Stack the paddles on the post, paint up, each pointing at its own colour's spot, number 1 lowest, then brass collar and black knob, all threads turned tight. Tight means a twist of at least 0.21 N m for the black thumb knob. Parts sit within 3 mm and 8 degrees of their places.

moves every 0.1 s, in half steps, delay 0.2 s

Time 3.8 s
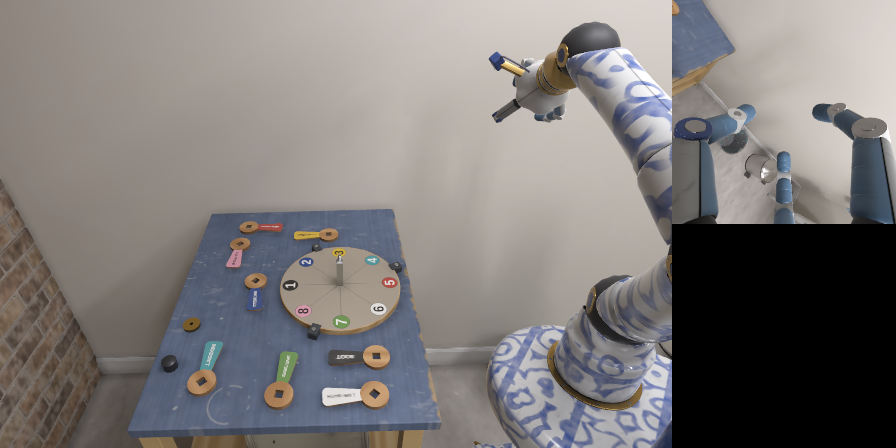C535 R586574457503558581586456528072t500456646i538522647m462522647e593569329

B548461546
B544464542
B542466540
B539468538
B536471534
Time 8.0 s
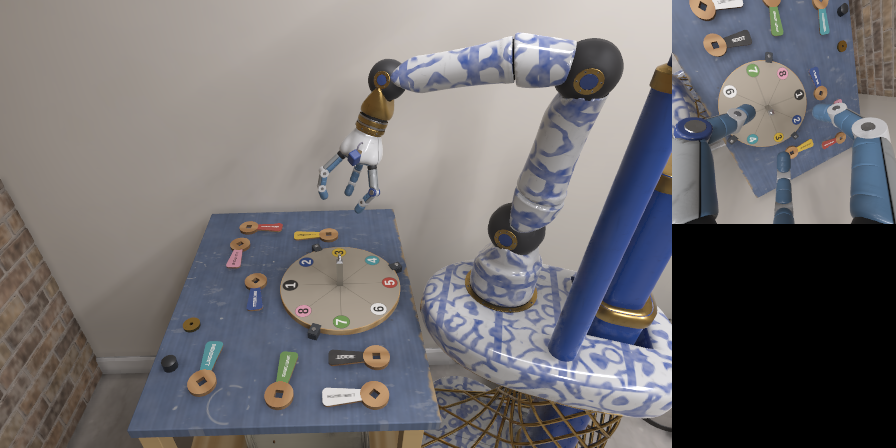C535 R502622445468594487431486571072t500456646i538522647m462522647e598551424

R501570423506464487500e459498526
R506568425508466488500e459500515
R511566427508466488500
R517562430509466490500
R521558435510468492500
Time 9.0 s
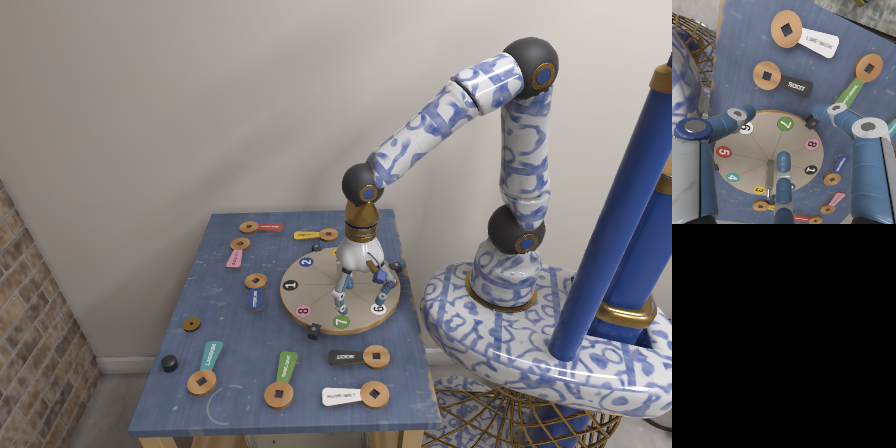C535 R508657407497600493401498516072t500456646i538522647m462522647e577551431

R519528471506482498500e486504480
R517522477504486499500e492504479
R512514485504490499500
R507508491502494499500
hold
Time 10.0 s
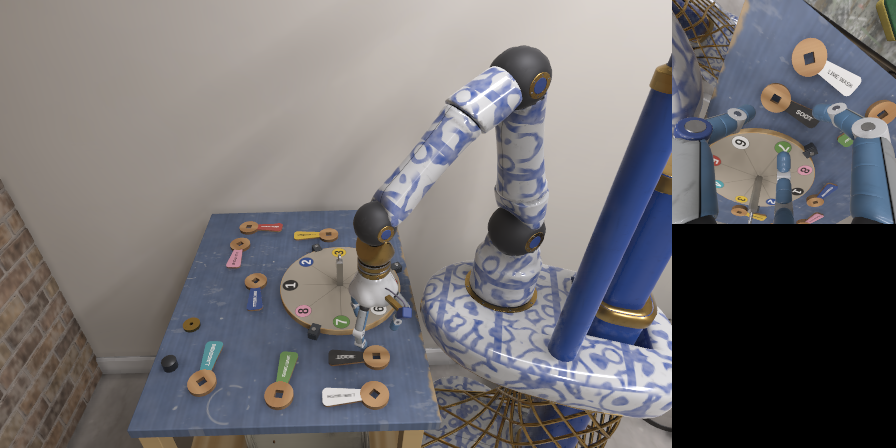C535 R514667398500600500400500497072t500456646i538522647m462522647e572553425

R513578506
R512572504
R510562503
R506550504
R501534502
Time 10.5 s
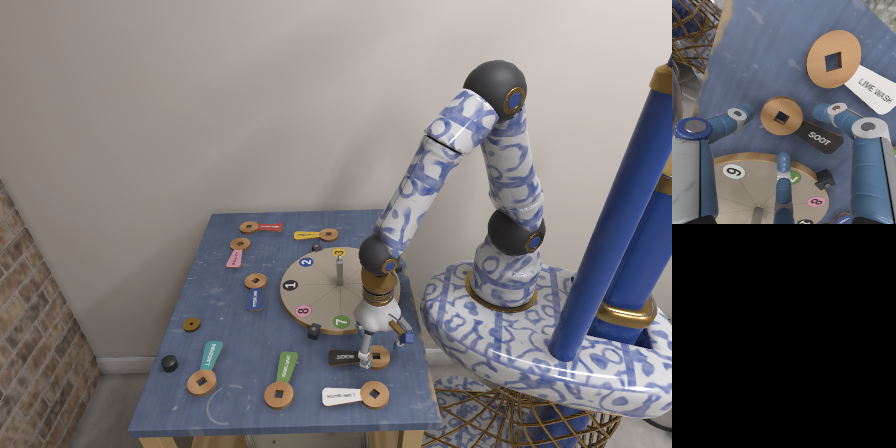C535 R517686400500600500400500497072t500456646i538522647m462522647e562557420

R503518501
R502506499
hold
Rm501500501
Rt500502501i498499501m503500501
Rt500508501i493496501m507497501
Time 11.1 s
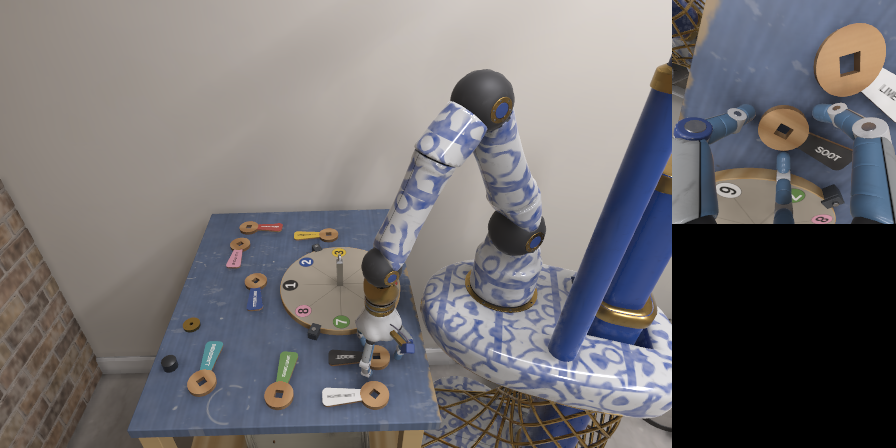C535 R517692400499600500400499497072t500456646i538521646m461522646e556560417

Rt500512500i490495500m511495500
Rt500512500i489494500
Rt500506500i495497500m510495500
Rt500505500i496497500m504497500
Rt500510497i489494497m510494497
Rt500519493i478487491m521488492
Rt500526489i469482484m530482485
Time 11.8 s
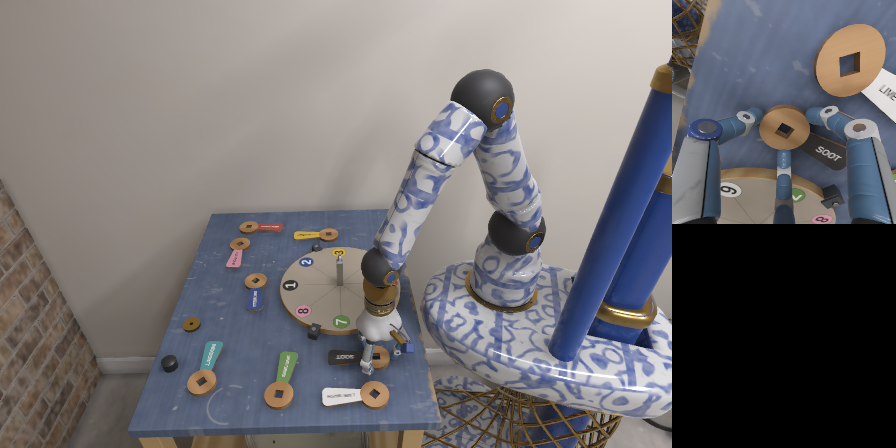C535 R517691400500600500400500497055t500465647i531518647m469518647e556560418

Rt500524490i470483485m529483486
hold
Ri471482486
hold
R501502502
R500484504
R497460510
R490440525
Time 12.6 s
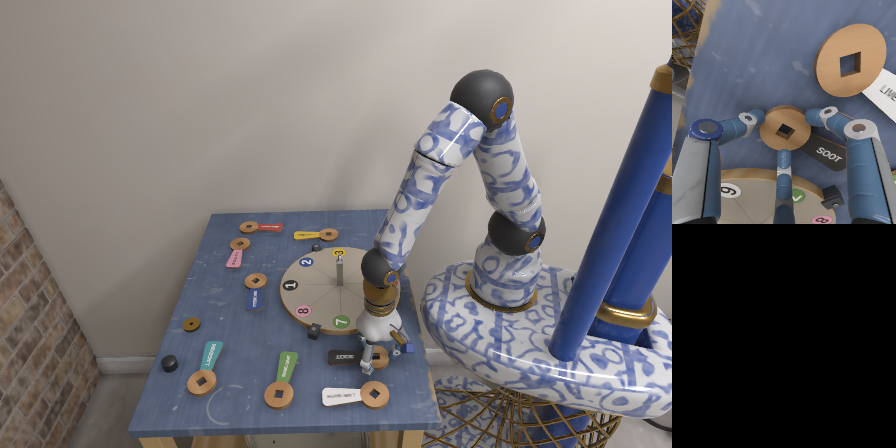C535 R517691400500600500400500497051t500468646i529518646m470518646e556560418

R484432544
R478436562502498499500
R474442574
R472446579500498500500
R472448581500498500500
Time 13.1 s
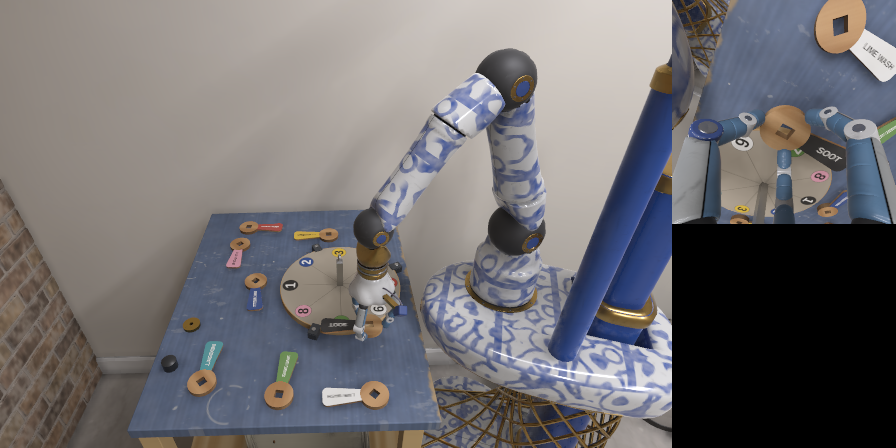C535 R514675411499600500400499496051t500468646i529518646m470518646e567554426

R471454583502498499500
R470460586502496499500
R469466588
R469474588502498499500
R471484583
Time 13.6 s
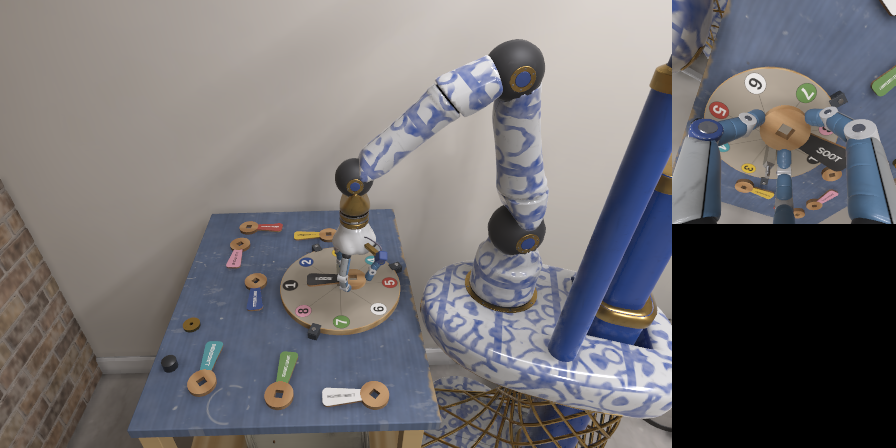C535 R506662434500600499400500493051t500468646i529518646m470518646e572552433

R475492571
R482496554
R488498536
R494500519
R498500505500498500500
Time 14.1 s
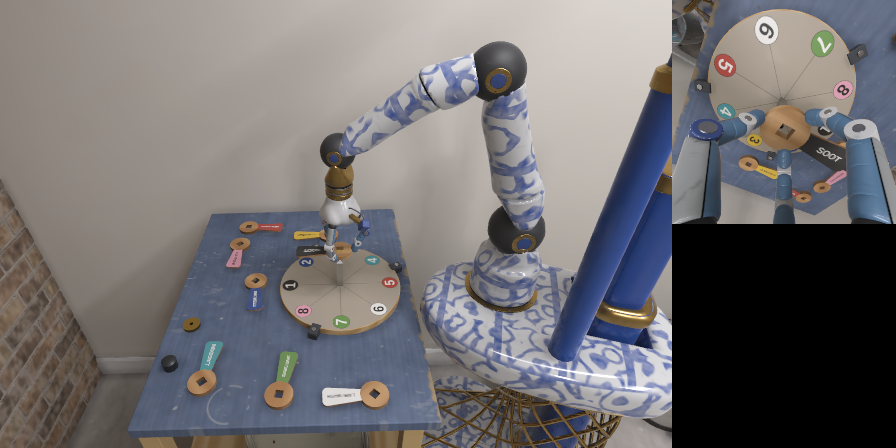C535 R500659454500600500400500492051t500468646i529518646m470518646e567554436

hold
Rm529484487
R500502500
R503518503
R506536504
R503546503
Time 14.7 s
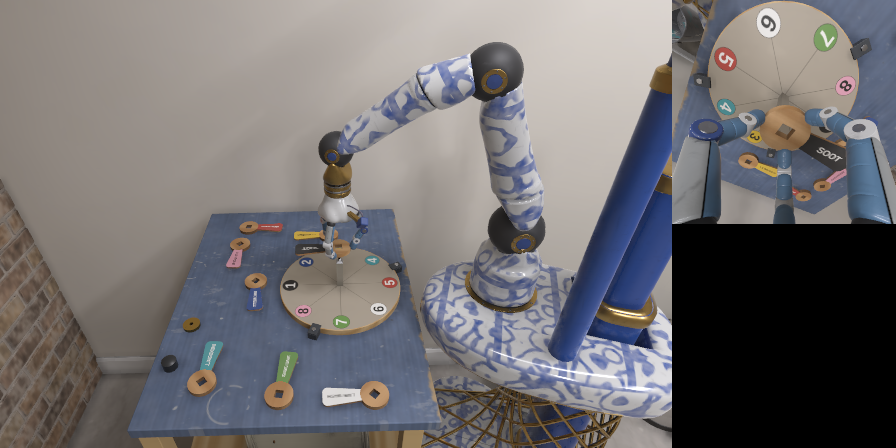C535 R499659455500600500400500491051t500468646i529518646m470518646e566554437

R502552499
R502560499
R502568499
R502570499
R502562499
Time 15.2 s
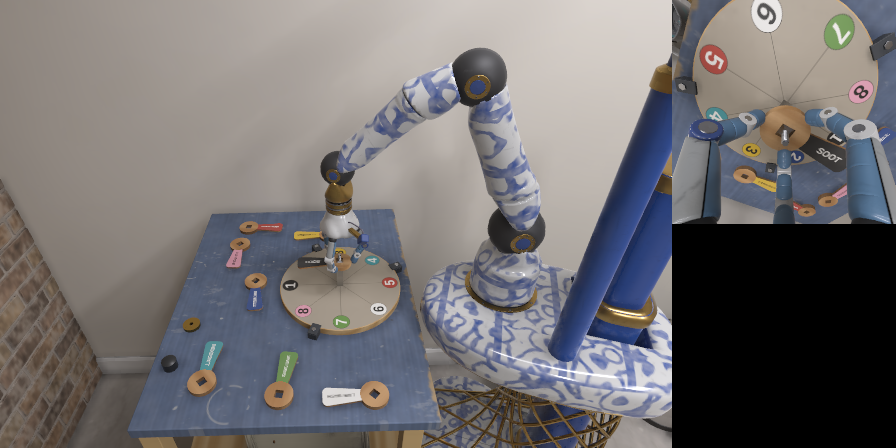C535 R500672456500600500400500492051t500468646i529518646m470518646e559557438

R501548497
R501532497
R502516499
hold
Ri472481486m529485487
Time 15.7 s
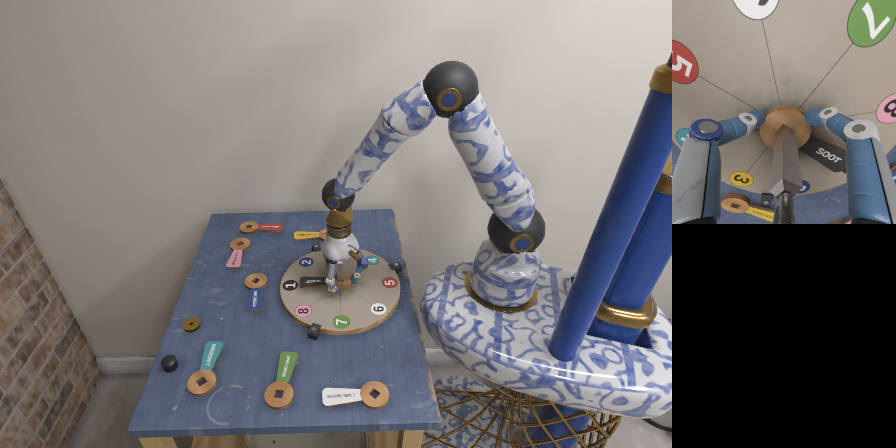C535 R499687456500600500400500492051t500468646i529518646m470518646e549562440

R502502499500500500500
hold
Rt500517494i479485491m523488491
Rt500506498i492495498m508496498
R501504497t500499500i500500501m499500500
R501502497t500499500i501501500m499500500
R502498499t500498500i502501500m499501500
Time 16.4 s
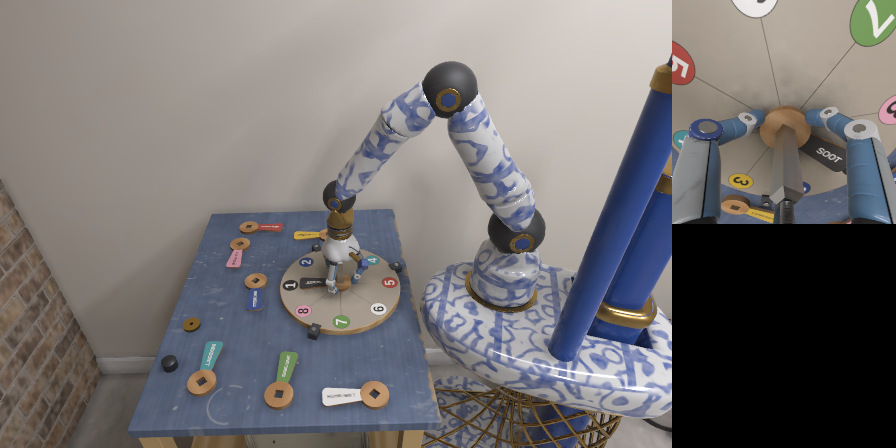C535 R499687456500600500400500492052t500468646i529518646m469518646e549562440

R502476499499494498500t500498500i503501500m499501500
R500448500500486500500t500493500i505502500m496503500
R500422500500474500500t500491500i507503500m494504500
R496406501500458500500m496502500
R482404503501448502500
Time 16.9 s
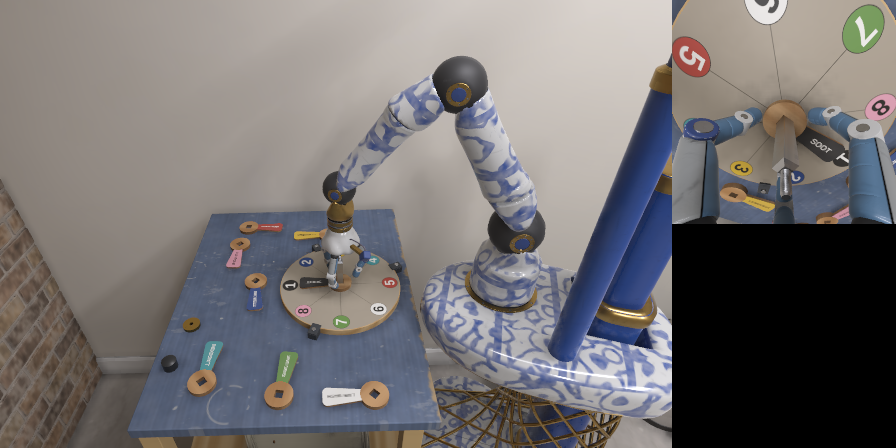C535 R500680455500600500401500484062t500462646i533520646m466520646e553560439

R461412504502442506500
R437446509506440511500
R418482509508440516500e472510500
R410504510510440522500
R409512508513440523500
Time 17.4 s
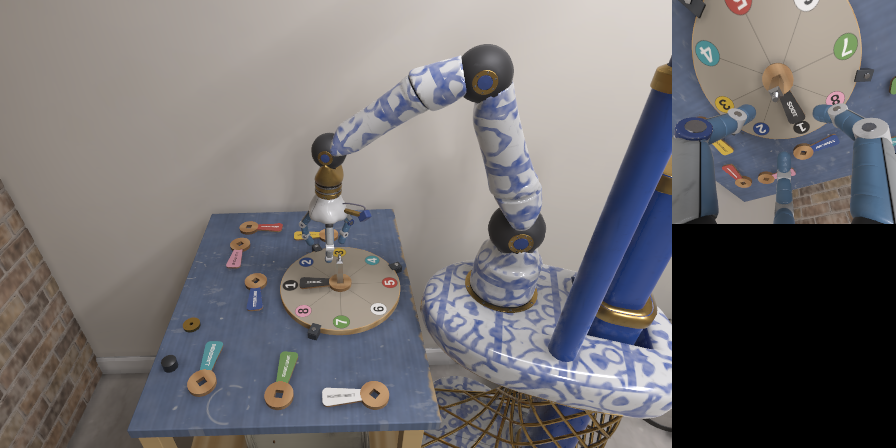C535 R489659457493600502422496437071t500457646i538522646m463522646e563556439

R412520509516442526500m499500501
R414532509519444527500
R414542509522444526500
R416548510524448525500
R422554508522452524500
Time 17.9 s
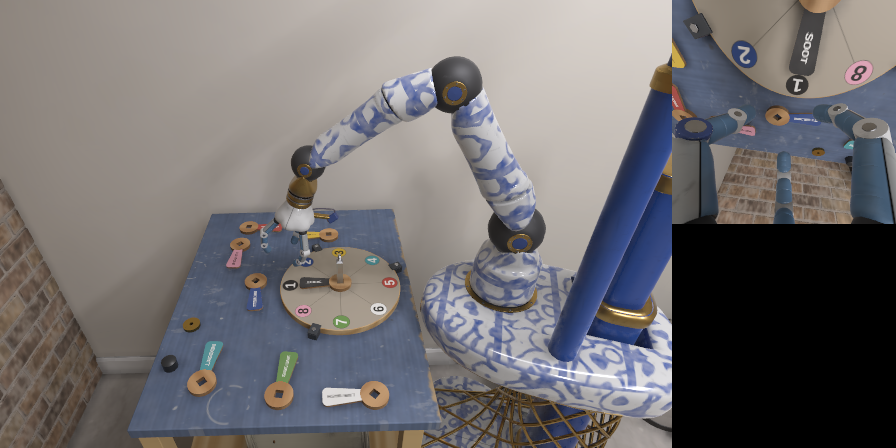C535 R464665460470595506468496405072t500457646i538522646m462522647e551561442

R430552507520462520500
R448542504514474516500
R467530502509486512500
R484516502
hold
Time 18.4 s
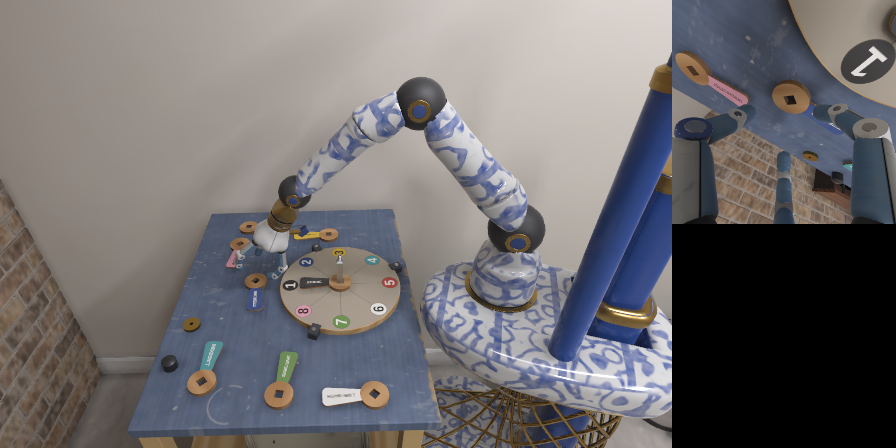C535 R446678462453588509503512401072t500457646i538522646m462522647e538571447

R500500500501500502500
hold
R500500500499500498500
R497508503497500486500
R495518504495500470500
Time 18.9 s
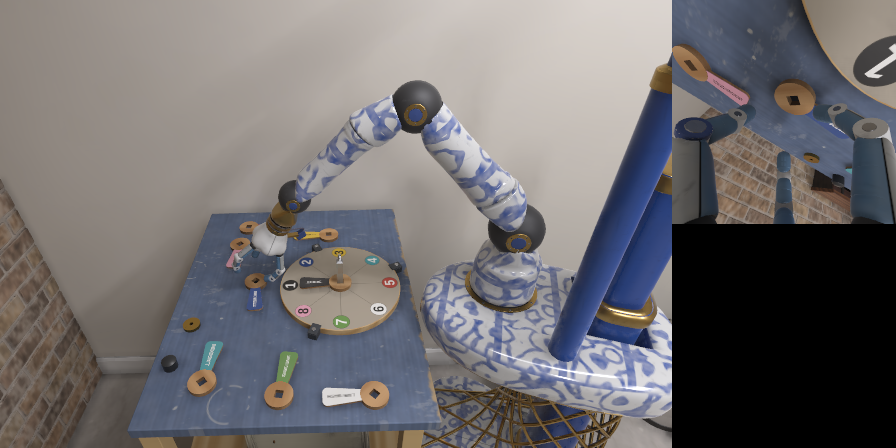C535 R444679462451587509504513401072t500457646i538522646m462522647e536572447

R491526505492500456500
R491528505489500447500
R492528507489502448500
R493530505493502458500
R498534501495500476500
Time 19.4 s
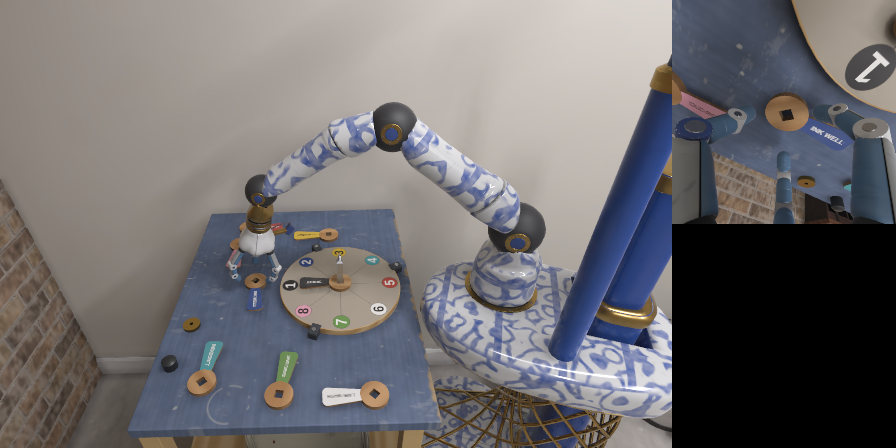C535 R443685463485599503507504400072t500457646i538522646m461522647e527584451

R500534500
R501518502
R503506501
hold
Rt500499501
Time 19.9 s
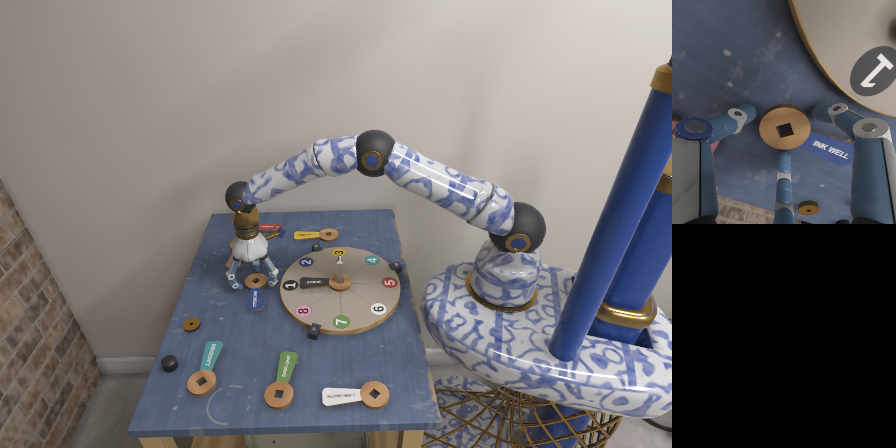C535 R443691463499600500507500400072t500457646i538522646m462522647e518599453

Rt500502501i498498501m503499500
Rt500508500i493496500m507496500
Rt500512500i490494500m510494500
Ri490494500m510494500
Rt500505499i494496499m507496499
Rt500513496i484490495m518490494
